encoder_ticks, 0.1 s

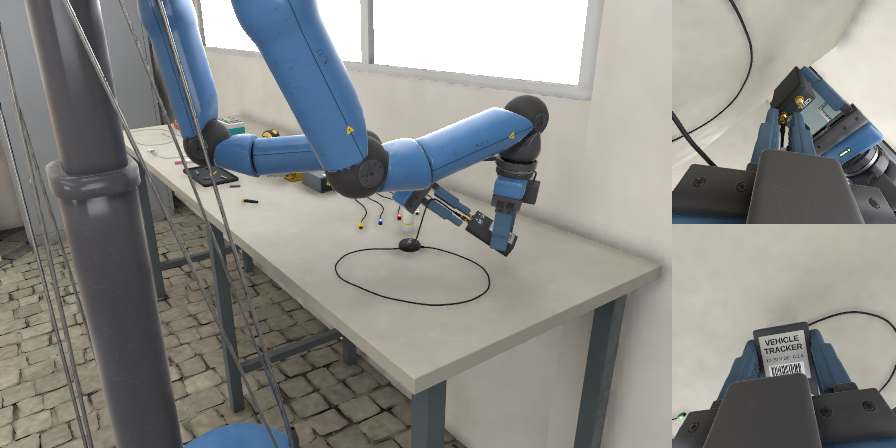R joints 6 17 86 5 -107 50, 528 -243 68, -5 9 -99, -82 -58 -1, 54. L joints -41 3 92 19 -38 98, 472 -188 106, 50 -71 -51, 66 -7 75, 14. Torso joints 745. Base. Camera -197 -911 477, 45 81 -37, 86 -50 -4
2115,2242,3030,2106,835,2618,54,1577,2077,3100,2265,1621,3161,14,745,0,0,2048

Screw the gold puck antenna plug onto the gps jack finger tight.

2115,2242,3031,2106,834,2619,45,1576,2077,3100,2265,1621,3161,0,745,0,0,2048
